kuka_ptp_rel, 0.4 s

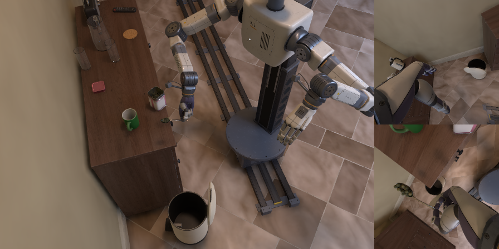R joints 62 33 -79 100 -131 60 7, 607 -24 962, 56 73 -38, -1 -45 -89, 0, tips 18 37 105, 20 48 107, 7 45 63, -10 43 56, -22 41 51. L joints -1 78 36 122 80 -93 25, 421 430 1209, 0 0 -100, -100 0 0, 96, tips 15 12 123, 21 -106 124, 4 -106 125, -13 -107 122, -28 -104 102. Torso joints 774. Base. Camera 1130 754 2323, -32 -46 -83, -76 65 -7

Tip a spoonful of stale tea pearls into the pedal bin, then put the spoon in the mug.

R: PTP_REL {A1 -0.03, A2 0.26, A3 0.03, A4 0.55, A5 -0.20, A6 0.12, A7 0.27}
L: PTP_REL {A1 0.07, A2 -0.35, A3 0.50, A4 0.40, A5 -0.01, A6 -0.57, A7 0.07}
SET_base({forward 46.2, left 95.1, turn_left 2.08})
